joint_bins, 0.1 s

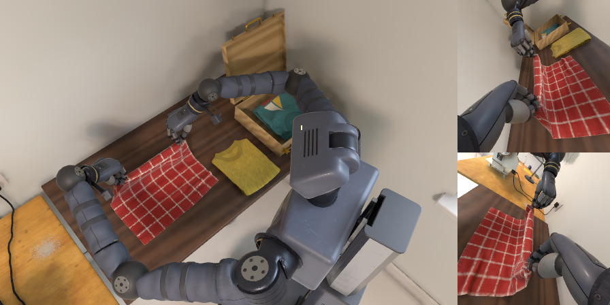R joints 71 45 -70 101 83 -57 -7, 560 -105 161, 5 7 -100, 52 85 8, 0, tips 14 41 125, 20 52 126, 4 47 125, -13 47 122, -27 49 109. L joints 66 28 -47 65 93 -86 -60, 620 139 162, 1 -8 -100, -4 100 -8, 0, tips 20 -54 120, 22 -61 126, 7 -46 124, -12 -49 122, -28 -52 109. Torso joints 635. Base. Camera 14 508 1266, 28 -49 -82, -84 -54 4

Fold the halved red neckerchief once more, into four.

126 129 127 132 125 129 131 1 128 128 128 128 128 128 128 128 128 128 128 128 128 128 128 124 131 129 134 128 129 129 0 128 128 128 128 128 128 128 128 128 128 128 128 128 128 128 128 128 128 128
